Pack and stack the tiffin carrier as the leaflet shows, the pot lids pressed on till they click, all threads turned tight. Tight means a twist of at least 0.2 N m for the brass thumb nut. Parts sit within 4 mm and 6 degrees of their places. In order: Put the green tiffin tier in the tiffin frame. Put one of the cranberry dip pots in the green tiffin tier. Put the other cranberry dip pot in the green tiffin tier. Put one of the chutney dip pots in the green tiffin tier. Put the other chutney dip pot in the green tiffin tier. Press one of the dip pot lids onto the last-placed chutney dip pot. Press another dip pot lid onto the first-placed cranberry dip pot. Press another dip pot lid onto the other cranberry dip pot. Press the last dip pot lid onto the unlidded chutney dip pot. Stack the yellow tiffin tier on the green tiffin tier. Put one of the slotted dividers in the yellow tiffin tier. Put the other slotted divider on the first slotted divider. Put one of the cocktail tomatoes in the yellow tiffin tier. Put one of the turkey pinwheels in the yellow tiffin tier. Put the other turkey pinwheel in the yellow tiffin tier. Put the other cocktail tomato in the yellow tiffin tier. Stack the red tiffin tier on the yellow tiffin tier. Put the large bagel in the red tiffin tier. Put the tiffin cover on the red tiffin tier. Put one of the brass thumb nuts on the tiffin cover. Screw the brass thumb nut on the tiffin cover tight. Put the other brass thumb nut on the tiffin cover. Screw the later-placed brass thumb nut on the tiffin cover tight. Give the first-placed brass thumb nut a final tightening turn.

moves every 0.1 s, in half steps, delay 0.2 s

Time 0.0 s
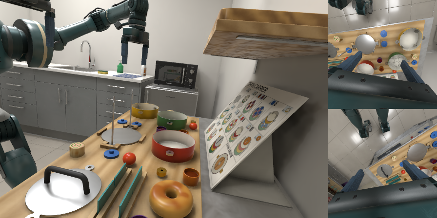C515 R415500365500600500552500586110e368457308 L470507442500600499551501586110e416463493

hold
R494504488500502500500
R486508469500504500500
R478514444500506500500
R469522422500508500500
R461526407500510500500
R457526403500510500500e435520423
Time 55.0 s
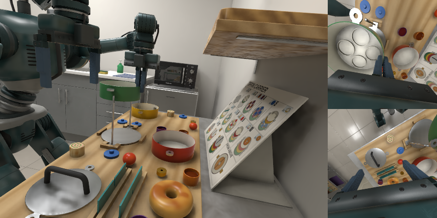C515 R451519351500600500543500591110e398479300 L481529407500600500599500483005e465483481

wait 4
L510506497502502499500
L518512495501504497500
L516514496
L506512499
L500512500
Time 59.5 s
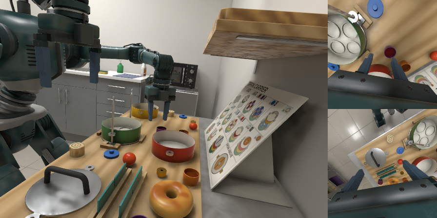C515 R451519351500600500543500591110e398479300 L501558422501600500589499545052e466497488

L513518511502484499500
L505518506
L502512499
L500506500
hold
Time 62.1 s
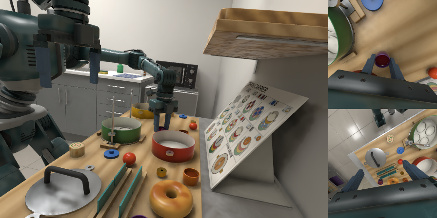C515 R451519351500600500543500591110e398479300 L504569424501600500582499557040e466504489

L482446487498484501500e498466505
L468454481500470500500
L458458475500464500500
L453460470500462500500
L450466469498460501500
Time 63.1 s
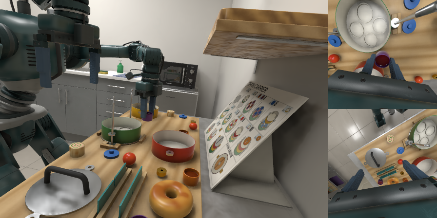C515 R451519351500600500543500590110e398479300 L487552414501600500545500589040e466493486

L461502477498468501500e501496484
L470508482498478501500e501502488
L486516491498488501500e501504493
L495516496
L500512500
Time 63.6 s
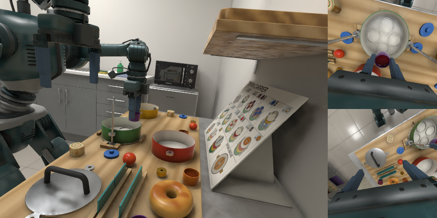C515 R451519351500600500543500591110e398479300 L477552408502600500519500598040e466492483

hold
hold
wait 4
L499518503503498501500
L497536504
L497548504503500501500
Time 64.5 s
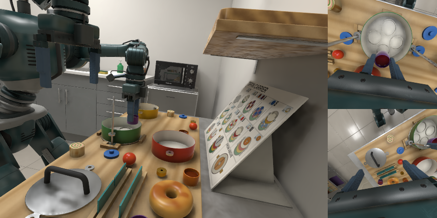C515 R451519351500600500543500591110e398479300 L477554408502600499518500598040e466493483

L498546501
L500538500
L500524500
L500516500
L500512500
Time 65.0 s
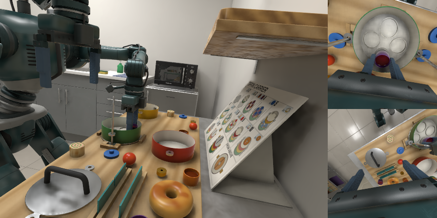C515 R451519351500600500543500590110e398479300 L477565408501600501518499598040e466499482

L500508500
hold
hold
hold
R512512489500502500460 L500502500501500502510
R526524476500504500460 L500498500
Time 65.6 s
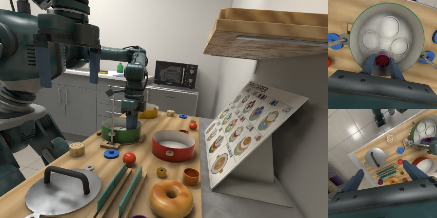C515 R451519351500600500543500591110e398479300 L477567408502600501518499598040e466500482

R542538460500508500460 L500480500
R556548451500510500460 L500454500
R562556446500510500460 L503426505e497458513
R565558444500510500500 L504412516e496450522
R566560441499510498500 L508418546e493456551
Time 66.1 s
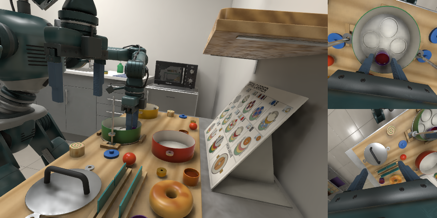C515 R460528342499600500548500588078e400484300 L477561408501600501518499598050e466495483

R566558441499510498500 L511438578e489468578
R566560441499512498500 L513464599e483482594
R569558442499512498500 L515480607500500500500
R569560442499512498500 L514490610
R567560443499510498500 L515492612
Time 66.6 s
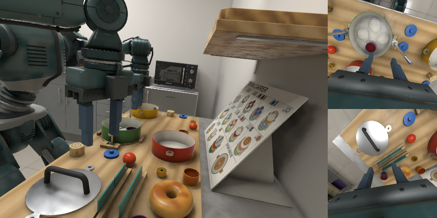C515 R477543327499600500556500583051e408489303 L479545425501600501518499598050e463488502

R566558441499510498500 L515490612
R562554446499510498500 L515490612e453500587
R549548459500508500500 L514490610e449498580
R535540473499506498500 L514490610
R519528485 L514490610
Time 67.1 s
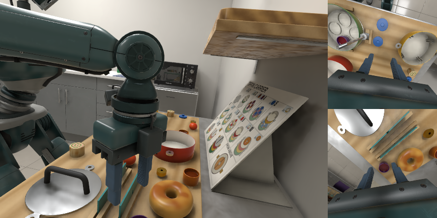C515 R493558312499600500564501577051e420497311 L483543454501600500518499598050e452489526

R507516496 L514492605
R503508501 L511498587
R500504500500500500500 L507504562
L504512534
L502514512
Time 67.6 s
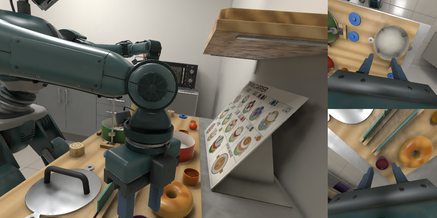C515 R497564310500600499565501576051e423499313 L486541479501600500518500598050e439492540

hold
L501504497
hold
hold
hold
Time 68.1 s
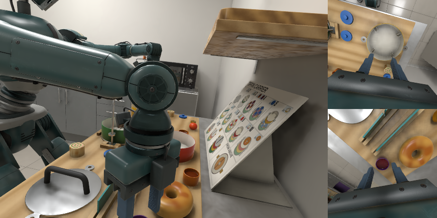C515 R496564310500600500565501576051e422499313 L487543482501600501518499598050e439493540

R499518503
R497534504
R497538504
R499526503
hold
R500504500
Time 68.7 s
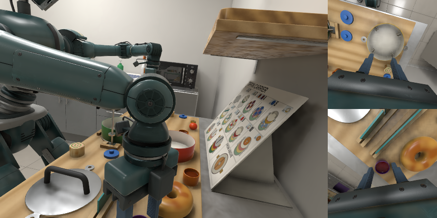C515 R496570310499600500565501576051e423502313 L487543482501600501518499598050e439493540

hold
R500500500500500500460
R500500500500500500460
R500500500500500500460
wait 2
R500500500500500500460
R500500500500500500460
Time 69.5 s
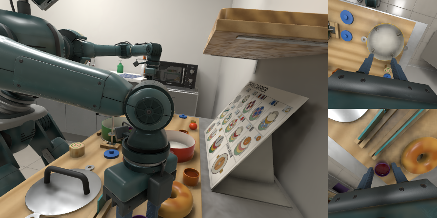C515 R496571310500600500565501576044e423502313 L487543482501600501518499598050e439493540

hold
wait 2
R500480500
R499456503
R493434522500496500500e491462491
R482430543501492502500e482454487
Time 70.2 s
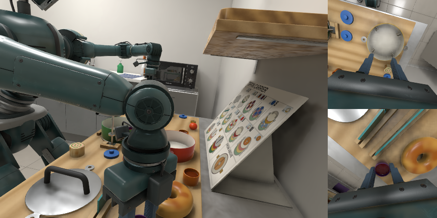C515 R496568310500600500565501576039e422500312 L487543482501600501518499598050e439493540

R473434566501490502500e478462484
R466446583501488502500e479470486
R465450593501486502500
R463452594501486502500
R465452593500486500500
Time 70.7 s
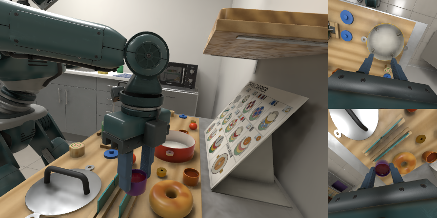C515 R490552325500600500559501581039e417491309 L487543482501600501518499598050e439493540

R465454593502486499500
R465452594503486501500
R464452595501486502500
R464452595501486502500
R463454594501486502500e518468527
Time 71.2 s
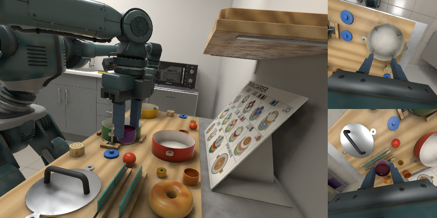C515 R481540349500600500548500588039e418485311 L487543482501600501518499598050e439493540

R465452593500486500500
R465454593500486500500
R465454593501486502500
R463454594501486502500
R462464596500486500500
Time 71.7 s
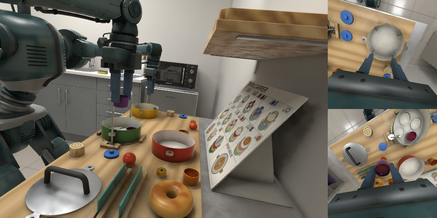C515 R472528374500600500537500593039e424477319 L487543482501600501518499598050e439493540

R463480598500486500500e528472553
R467514589501486502500
R471546576503488501500
R477578559502490499500 L500500500
R482594548500494500500
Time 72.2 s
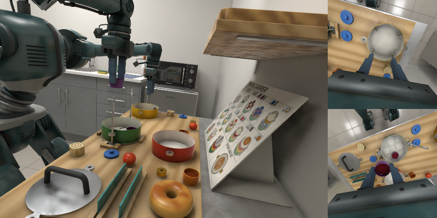C515 R463524398499600499525501597039e431473332 L487543482501600501518499598050e439493540

R484600542500494500500
R486596539502494499500
R488580529502496499500e518532522
R492562520500498500500
R496540509500498500500
